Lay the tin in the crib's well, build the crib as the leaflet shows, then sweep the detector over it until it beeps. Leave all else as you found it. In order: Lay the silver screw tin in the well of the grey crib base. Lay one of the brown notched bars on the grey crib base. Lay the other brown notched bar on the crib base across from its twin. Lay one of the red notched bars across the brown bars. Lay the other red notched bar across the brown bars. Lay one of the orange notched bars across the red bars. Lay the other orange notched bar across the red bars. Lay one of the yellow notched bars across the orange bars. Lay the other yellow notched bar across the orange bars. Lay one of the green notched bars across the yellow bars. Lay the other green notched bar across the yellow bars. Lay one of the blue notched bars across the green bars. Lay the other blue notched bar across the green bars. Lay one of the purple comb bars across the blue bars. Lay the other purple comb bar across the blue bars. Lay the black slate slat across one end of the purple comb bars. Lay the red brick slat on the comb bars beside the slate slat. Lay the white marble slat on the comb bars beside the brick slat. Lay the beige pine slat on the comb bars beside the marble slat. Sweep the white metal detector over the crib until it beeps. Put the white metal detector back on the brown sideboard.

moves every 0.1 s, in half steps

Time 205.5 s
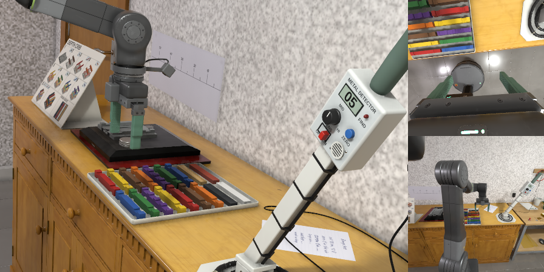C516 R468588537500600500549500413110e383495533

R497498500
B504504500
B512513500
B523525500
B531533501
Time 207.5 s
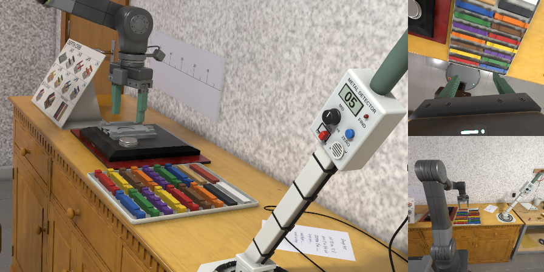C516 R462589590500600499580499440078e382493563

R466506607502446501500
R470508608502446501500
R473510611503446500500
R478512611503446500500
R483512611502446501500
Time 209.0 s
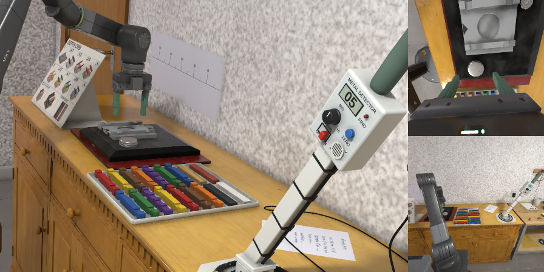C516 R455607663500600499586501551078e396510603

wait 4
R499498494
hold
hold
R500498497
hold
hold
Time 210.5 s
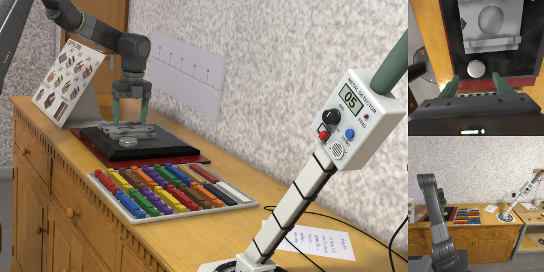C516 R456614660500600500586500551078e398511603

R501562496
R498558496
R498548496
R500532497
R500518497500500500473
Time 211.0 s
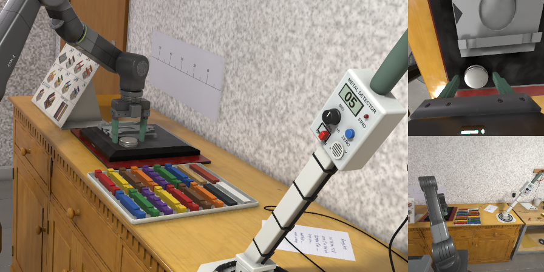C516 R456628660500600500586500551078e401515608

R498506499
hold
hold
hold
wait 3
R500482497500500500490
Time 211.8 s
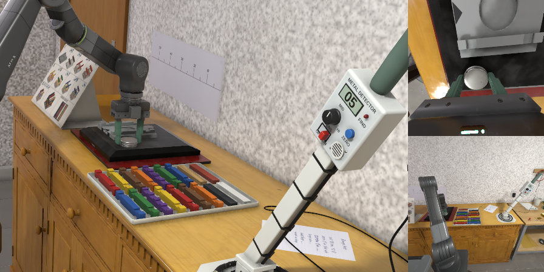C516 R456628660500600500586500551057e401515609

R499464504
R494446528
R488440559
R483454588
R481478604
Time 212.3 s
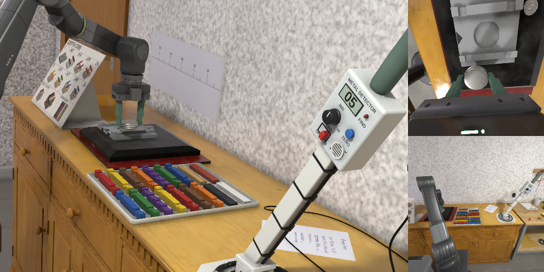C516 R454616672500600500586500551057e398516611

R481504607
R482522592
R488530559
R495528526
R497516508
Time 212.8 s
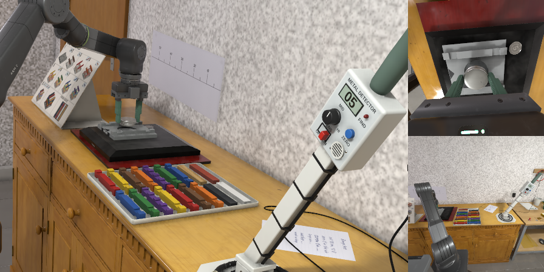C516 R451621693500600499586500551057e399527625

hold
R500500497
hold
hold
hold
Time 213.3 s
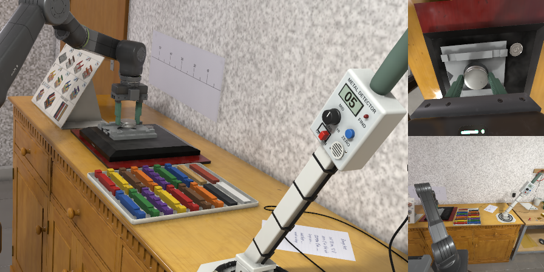C516 R450622693500600500586500551057e399528625

R500504497
R498510499
R498514499
R500512497
R500508497
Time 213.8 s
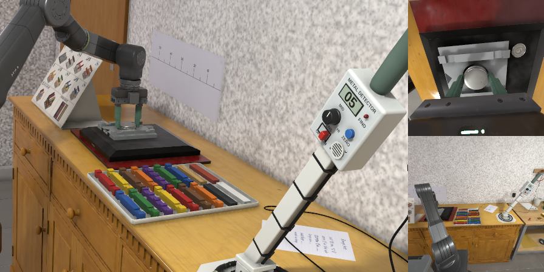C516 R450625693500600500586500551057e399529626

R500506497
hold
hold
hold
R500498497500500500515
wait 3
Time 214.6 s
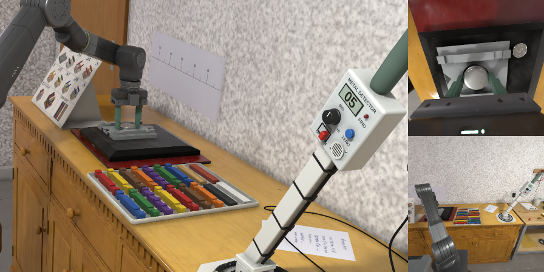C516 R450626693500600500586500551068e399529626

hold
hold
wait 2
R498472496
R500446490500500500460
R507438455501500498460
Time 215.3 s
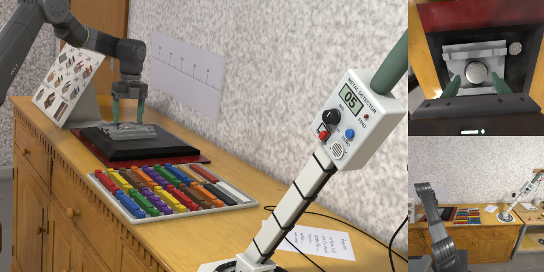C516 R451619692500600500586500551072e398527624

R516448417500500500460
R521462387500500500461
R523480374
R525490368
R525494368
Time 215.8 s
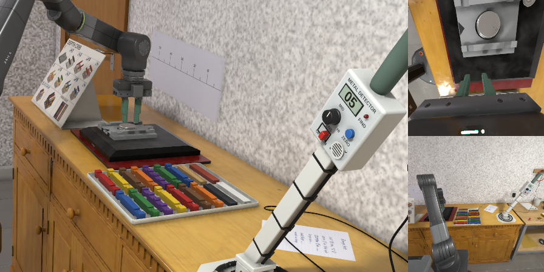C516 R457612660500600500586499551027e398511605

R524498370
R524502370
R526508371
R526512371
R526520371
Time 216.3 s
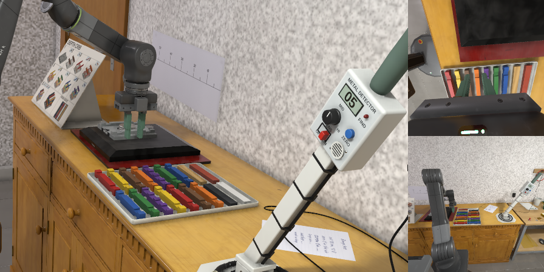C516 R464615625500600500586500551027e398503587

R523526374
R522540383
R518550398
R513550434
R506542469
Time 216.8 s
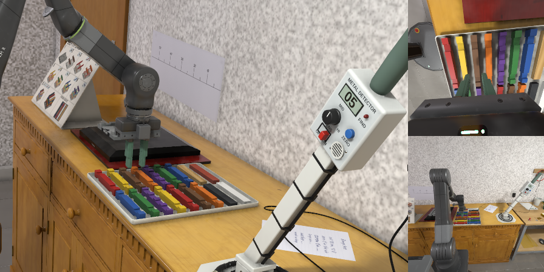C516 R469625600500600500586500551027e405503579

R500524490
R500506497500502500500
hold
hold
hold
R497498500
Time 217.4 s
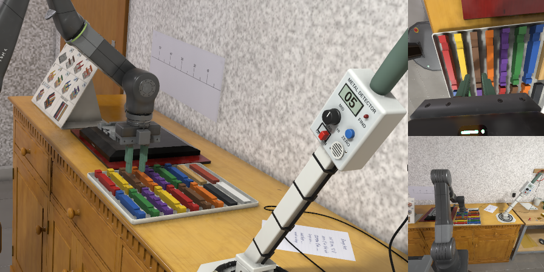C516 R469629599500600500587500550027e407504579

R496498502
hold
hold
hold
R504510498500498500500
R510524497
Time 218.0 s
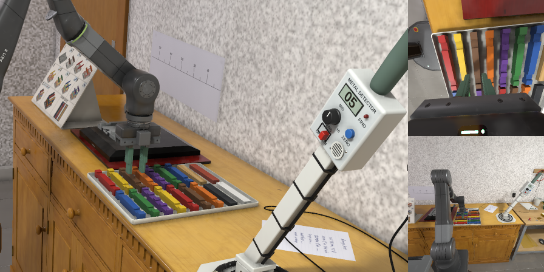C516 R469629599500600500586500551027e407505580

R507534498
R501534498
R498528499
R498518499500500500483
hold
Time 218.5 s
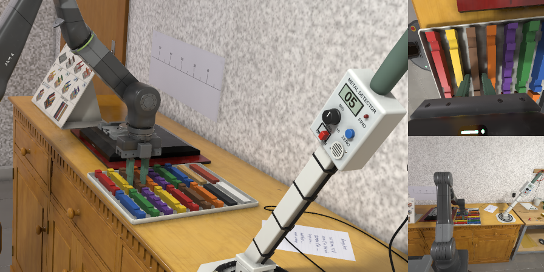C516 R470638599500600500586500551027e413508583

hold
hold
hold
hold
R498476499501500498493
R499450504
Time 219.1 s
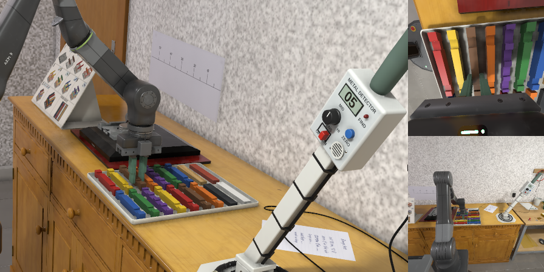C516 R470636599500600500586500551015e411507582

R495426529
R494416561
R492426592
R492446612
R491464624
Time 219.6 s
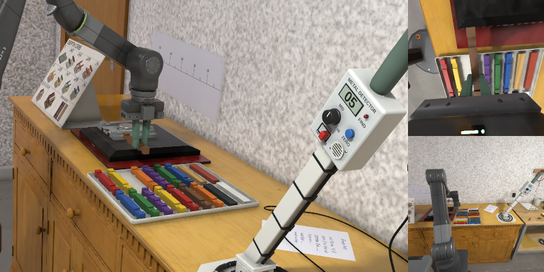C516 R469617618500600500586500551015e402504584

R490472628
R491480630
R491484630
R490488628
R490492628
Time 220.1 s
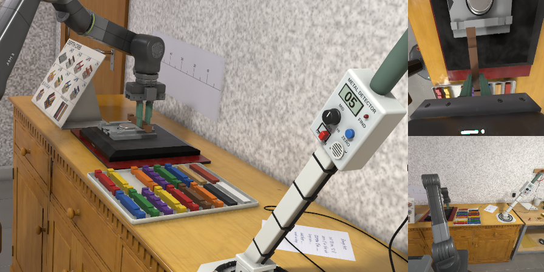C516 R467612657500600500586500551015e403512601

R491500630
R491508630
R491516624
R493524611
R496530575
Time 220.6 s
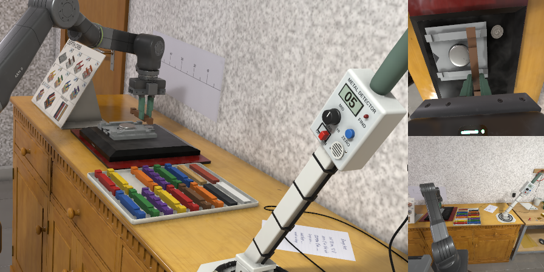C516 R465616691500600500586500551015e406529622

R498530539
R499516512
hold
hold
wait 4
R501498496
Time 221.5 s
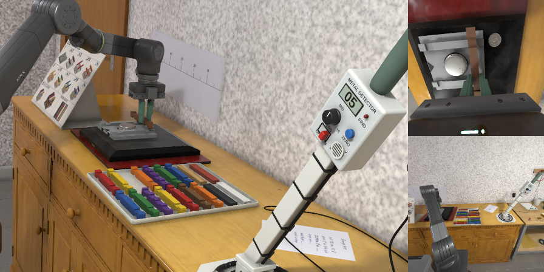C516 R465620694500600500586500551015e406533626

hold
hold
hold
R500504497
R500512497
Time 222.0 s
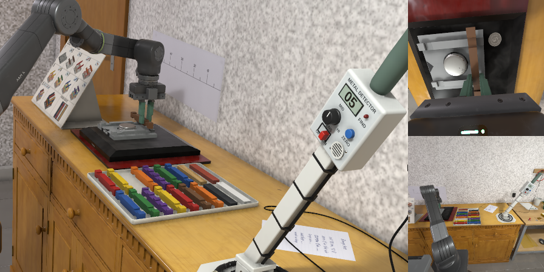C516 R465621694500600500586500551015e406534626

R500514497
R500510497
R498508496
R498508496
R498506499
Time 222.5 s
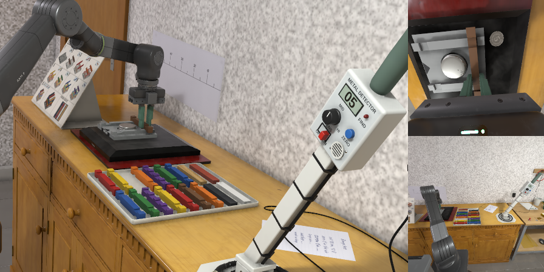C516 R465624694500600500586500551015e407534627

R498504499
R500504497
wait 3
R500498497500500500511
hold
hold
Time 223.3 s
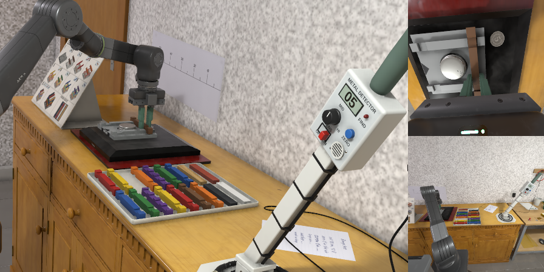C516 R465625694500600500586500551015e407535627

hold
hold
hold
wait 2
R500470497
R502446491
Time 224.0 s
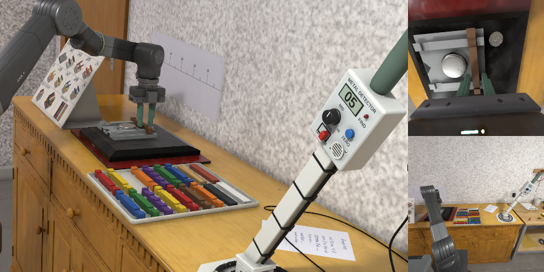C516 R465623694500600500586500551026e407534627

R516440457
R532450419
R546464391
R549478384
R550490379
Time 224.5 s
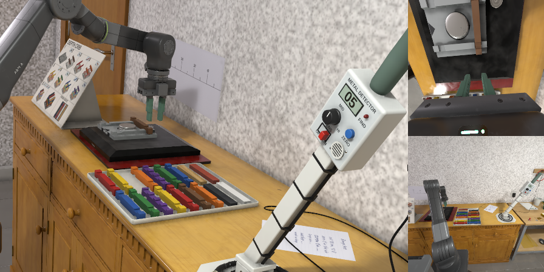C516 R475611669500600501586500551026e409522613

R551494378
R551496378
R551496378
R551500378
R550502379
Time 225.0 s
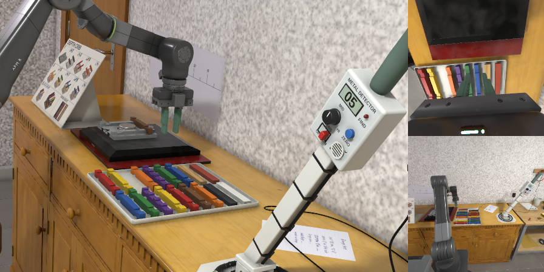C516 R488611639500600501586500551026e414515596

R550506379
R550508379
R550512379
R548516381
R548522381
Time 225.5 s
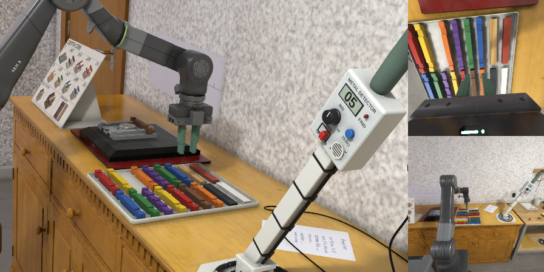C516 R503615603500600501586500551026e422514583

R549530384
R544540393
R539550406
R525548438
R509540472
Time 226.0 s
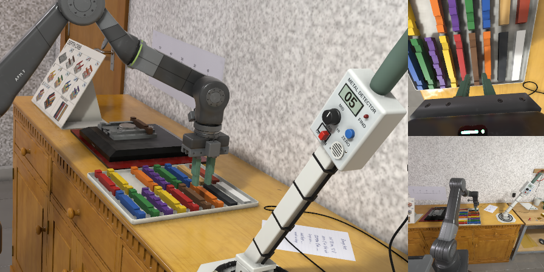C516 R514627579500600501586500551026e433520573

R500522493
hold
hold
hold
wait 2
R498498503
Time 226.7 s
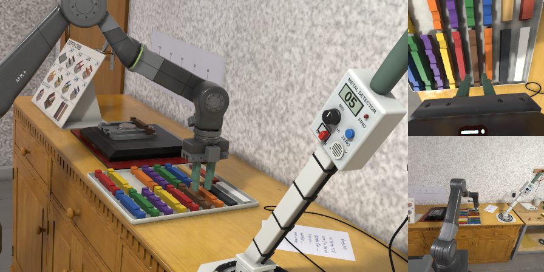C516 R514629579500600500586500551026e435521573

R496498505
hold
hold
hold
R498510499
R498522499
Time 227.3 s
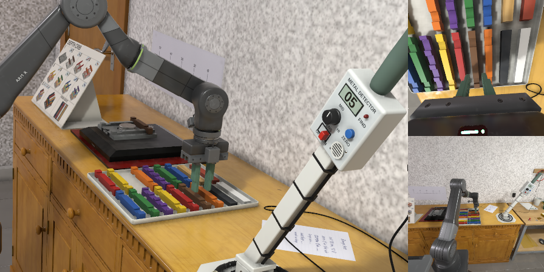C516 R513630579500600500586500551026e435521573

R498530499
R497532500
R497528500
R497518500500500500484
R497508500
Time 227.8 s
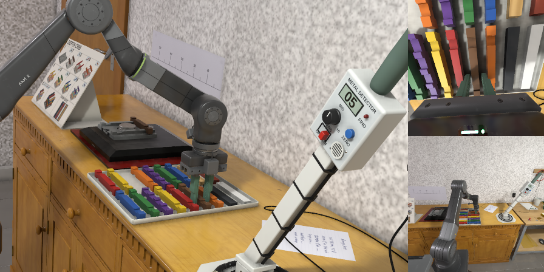C516 R514637579500600500586500551026e438525574

hold
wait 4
R498498499500500500493
hold
hold
hold
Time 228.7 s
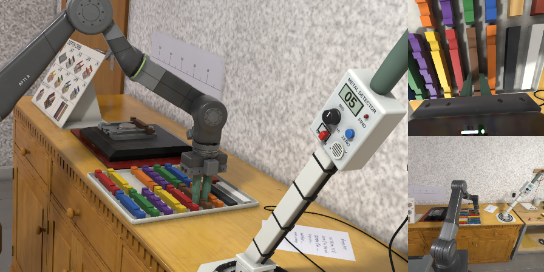C516 R514638579500600500586500551015e438525574

R497476500
R494450505
R479426527
R461418554
R442432579
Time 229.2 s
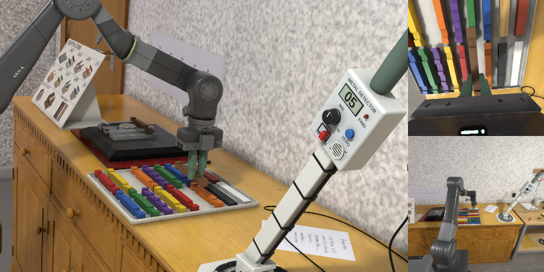C516 R509624585500600500586500551015e430518575

R431452596
R427466602
R425472604
R425476604
R424482606
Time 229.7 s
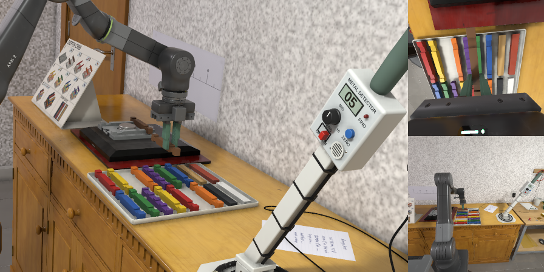C516 R488614616500600500586500551015e414510585

R424486606
R424488606
R424490606
R424494606
R424496606
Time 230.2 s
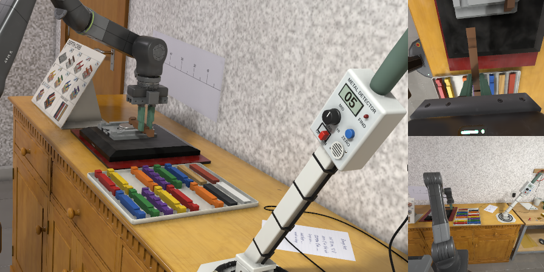C516 R470612642500600500586500551015e403509595

R427500605
R427504605
R425510604
R428516601
R435522591
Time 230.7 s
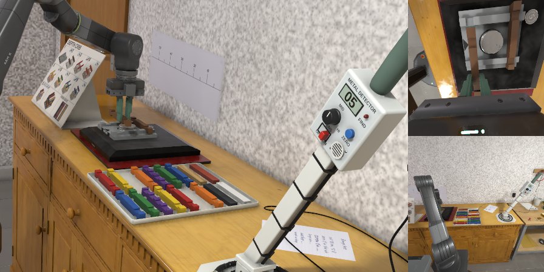C516 R448615674500600500586500551015e395513609

R454526563
R476526532
R490516510
R497504500
hold
hold
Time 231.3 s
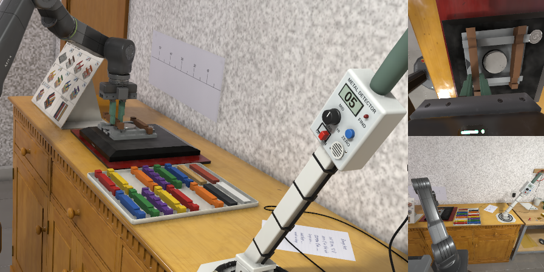C516 R443619681500600500586500551015e393517616

hold
hold
R500498493
hold
R501498496
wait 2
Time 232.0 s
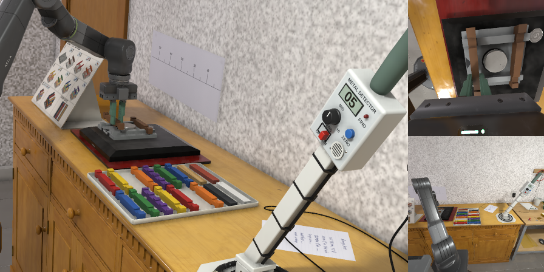C516 R443620681500600500586500551015e394517616

R500504497
R500512497
R498514499
R498512499
R500510497
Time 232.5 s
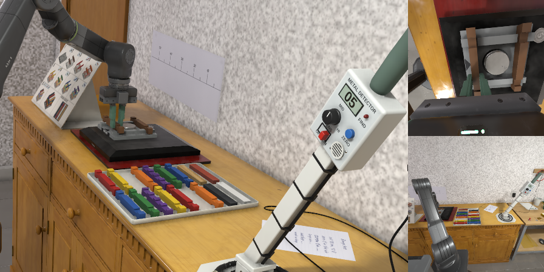C516 R443623681500600500586500551015e394518617

R500508497
R500506497
R500504497
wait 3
R500498497500500500511
hold
hold
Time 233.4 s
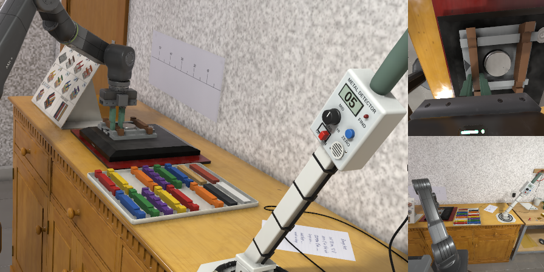C516 R443625681500600500586500551015e394519617

hold
hold
hold
hold
hold
R500472497
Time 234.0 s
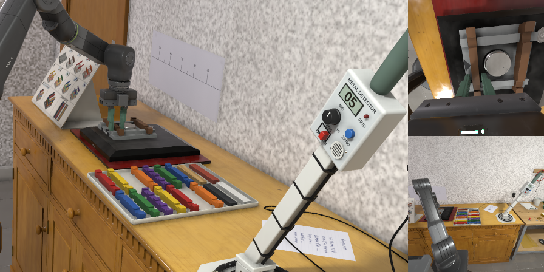C516 R443624681500600500586500551026e394519617

R500446490
R502438458
R506448424
R509464396
R512480383
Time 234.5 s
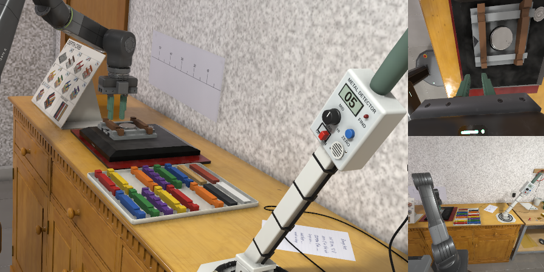C516 R445611663500600501586500551026e392509604

R511490377
R511496377
R510502379
R510506379
R510510379
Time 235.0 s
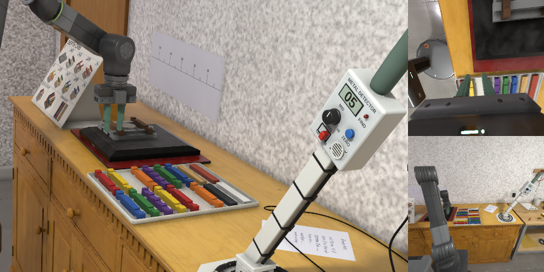C516 R448612634500600501586500551026e389500585

R511516380
R511524380
R510532385
R509546399
R508558418
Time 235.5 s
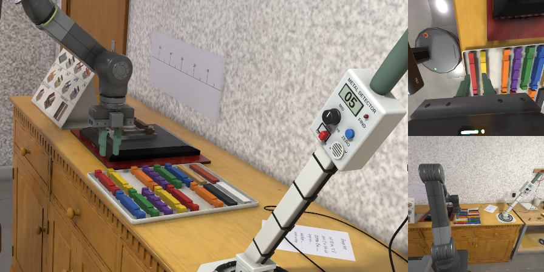C516 R451621600500600501586500551026e390497574

R505554448
R501540478
R499520494
hold
hold
hold
